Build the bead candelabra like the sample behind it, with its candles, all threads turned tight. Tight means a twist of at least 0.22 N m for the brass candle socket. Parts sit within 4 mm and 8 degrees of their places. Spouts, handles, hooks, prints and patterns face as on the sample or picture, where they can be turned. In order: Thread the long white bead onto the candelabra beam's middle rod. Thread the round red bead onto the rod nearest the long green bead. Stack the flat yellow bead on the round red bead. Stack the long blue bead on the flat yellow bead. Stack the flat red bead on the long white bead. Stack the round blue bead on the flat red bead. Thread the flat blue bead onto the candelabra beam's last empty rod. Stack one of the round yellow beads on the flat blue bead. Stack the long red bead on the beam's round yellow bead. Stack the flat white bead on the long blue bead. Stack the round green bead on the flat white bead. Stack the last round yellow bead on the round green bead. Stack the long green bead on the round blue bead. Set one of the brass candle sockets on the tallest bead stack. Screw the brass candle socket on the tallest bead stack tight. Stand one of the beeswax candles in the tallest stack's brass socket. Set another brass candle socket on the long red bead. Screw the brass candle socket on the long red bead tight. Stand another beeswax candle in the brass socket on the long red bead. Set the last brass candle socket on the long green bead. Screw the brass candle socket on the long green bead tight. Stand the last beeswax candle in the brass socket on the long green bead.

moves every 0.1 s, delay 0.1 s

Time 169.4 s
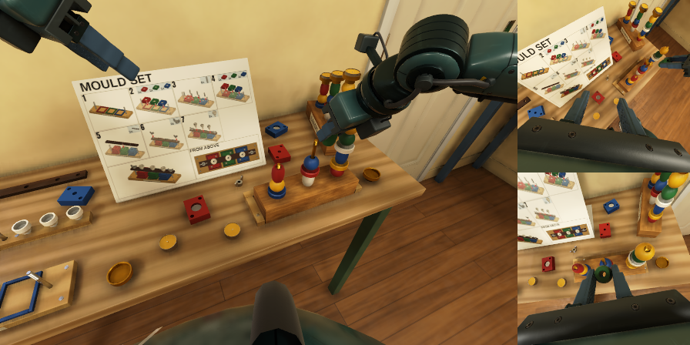C544 R533568347475583550590500544028e613523285 L453532333531582548584500446051e382534283

hold
hold
R499500503
R497500507
R494501513499500499500
R492502516499500498500
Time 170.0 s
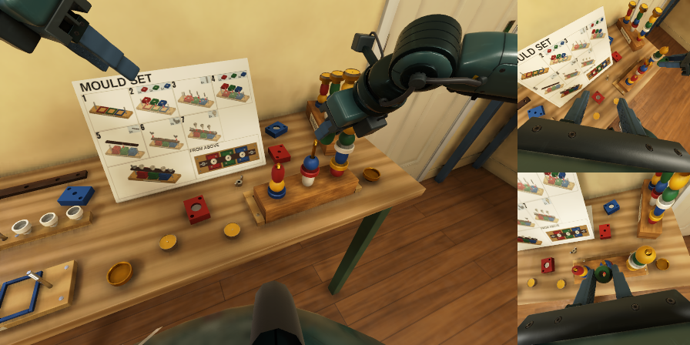C544 R533568349475583550590500544028e613524286 L453532333531582548584500446051e382534283

R492503515
R495505510500500499500e490497508
R498507505
R499508502
R500511500
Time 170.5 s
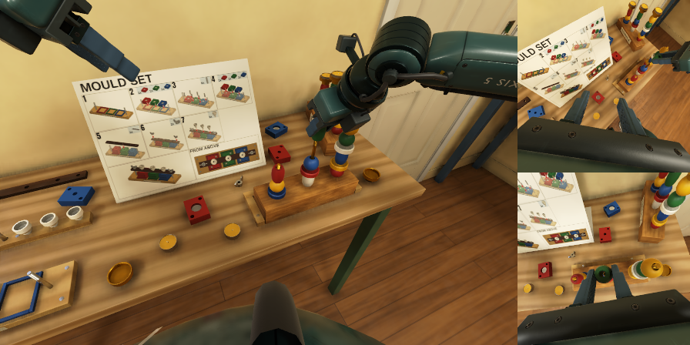C544 R530571355477584549590498544028e608523290 L453533333531582548584500446051e382534283

R500511500
R500514500
R500518500
R500520500
R500519500
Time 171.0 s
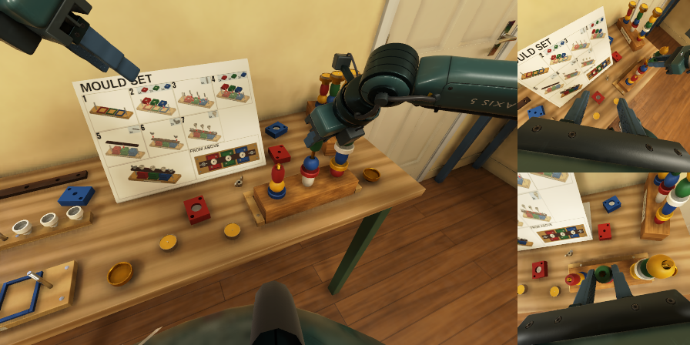C544 R530578355477584549590498544028e608526291 L453533333531582548584500446051e382534283

R500514499
R500508499
R500504500
hold
hold
